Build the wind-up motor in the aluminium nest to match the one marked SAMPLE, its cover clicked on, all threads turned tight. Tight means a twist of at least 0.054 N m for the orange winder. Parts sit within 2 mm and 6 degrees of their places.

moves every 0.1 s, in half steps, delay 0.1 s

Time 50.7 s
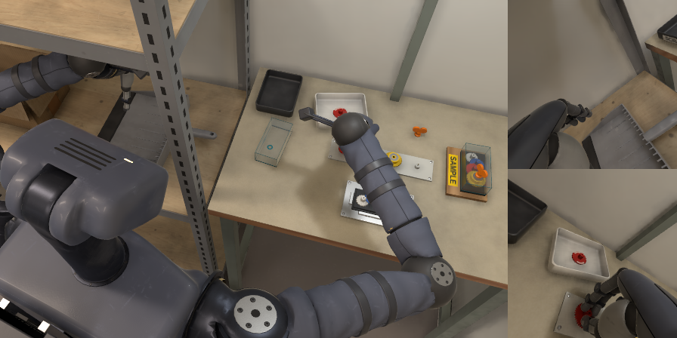C559 R553741411500600500546500589002t515537625i524553626m506555625r490540566l479539560e572705314 L425724441500600500472500404096t515512623i521394624m504394625r488393622l472396602e342698399

Rt500501499m500498500
Rt500506498i499496499m500499499r500500499l500500499
R500498500r500500497l500500498
R500494500l500500497
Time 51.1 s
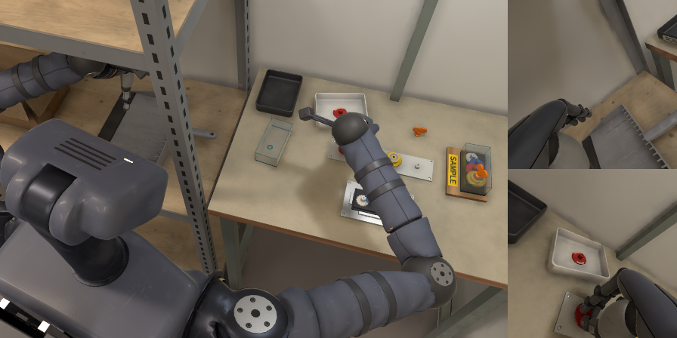C559 R553741411500600500546500589000t515538624i524551626m506554625r490540566l479539559e572704314 L425724441500600500472500404096t515512623i521394624m504394625r487393622l472396602e342698399

R500480497r500500497
R501464493m500498499r500500497l500501498
R509456476t501504499m500497499r500501498l500501498
R520456450
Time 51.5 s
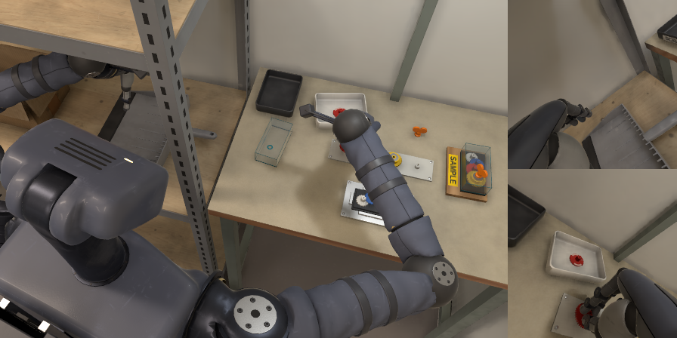C559 R553736410500600500546500589000t514539624i524551626m506555625r490540562l478540556e573702313 L425724441500600500472500404096t515512623i521394624m504394625r488393622l472396602e342698399

R530468426
R535484412
R538496406
R538500406
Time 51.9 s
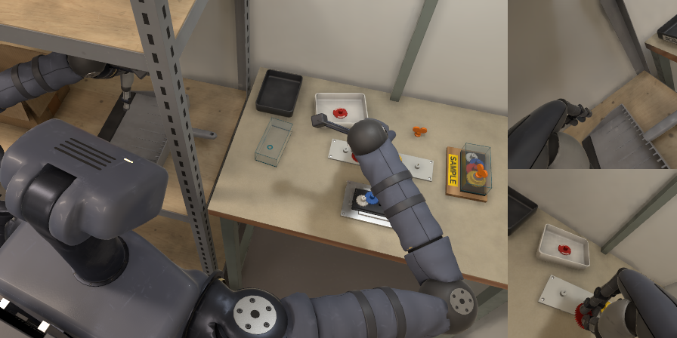C559 R560730393501600501546499589000t515539624i524550626m506554625r490541561l478540555e577698294 L425724441500600500472500404096t515512623i521394624m504394625r488393622l472396602e342698399

R535502412
R530504423
R525508443
R515512464
